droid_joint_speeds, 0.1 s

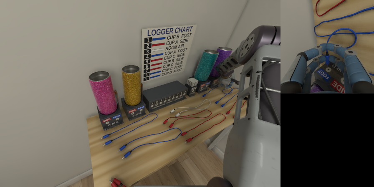R joints 28 55 71 -57 29 -99, 990 -481 49, 30 -61 -73, -32 66 -68, 0, tips 18 -6 144, 18 5 144, -18 11 146, -18 -11 146. Torso joints 353. Base. Head 0 39. Camera 317 190 515, 77 0 -64, 0 -100 0

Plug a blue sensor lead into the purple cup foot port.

[-0.02, 0.02, -0.03, 0.00, 0.02, 0.02, 1.00, 0.000, 0.000, 0.000, 0.000, 0.000, 0.000, 0.000, 0.000, 0.000, 0.000, 0.000, 0.000, 0.000, 0.000, 0.000, 0.00, 0.00, 0.00]
